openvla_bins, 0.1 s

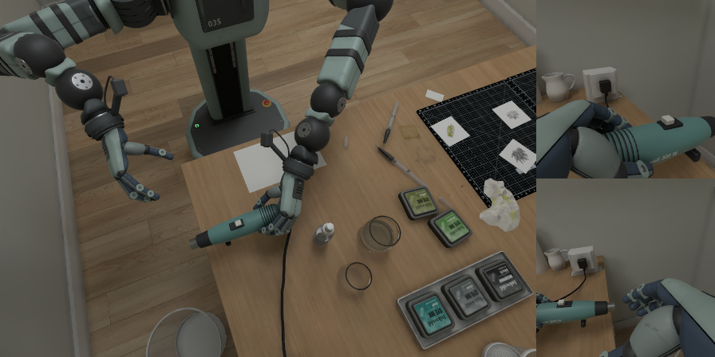R -208 -6 540, 78 37 51, -20 92 -35, 72, tips 13 -3 105, 18 82 106, 3 82 105, -10 83 102. L -15 84 585, -69 53 48, -29 -82 49, 37, tips 13 -15 104, 17 -64 106, 3 -63 106, -11 -66 102. Camera 668, 0 -41 -91

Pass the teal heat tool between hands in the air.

135 131 128 131 123 130 228 128 128 128 128 128 128 128 128 128 128 128 128 126 125 128 129 132 138 70 128 128 128 128 128 128 128 128 128 128 128 128
